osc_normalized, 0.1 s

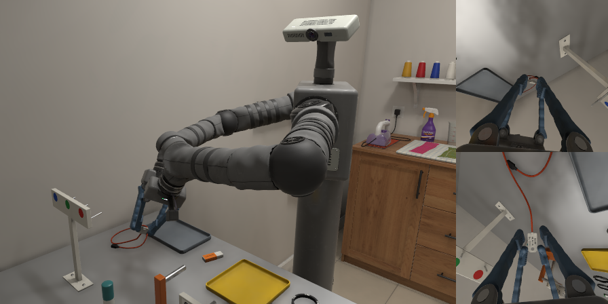R 491 365 113, 16 55 -82, -76 -47 -46, 36. L 469 391 132, 52 -15 -84, 80 44 41, 21. Camera 49 1190 593, 22 -94 -27, -97 -24 1

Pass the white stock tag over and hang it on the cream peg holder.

[-0.023, -0.061, 0.042, 0.016, -0.002, 0.000, 0.22, 0.004, 0.005, 0.010, 0.017, 0.014, -0.021, 1.00]
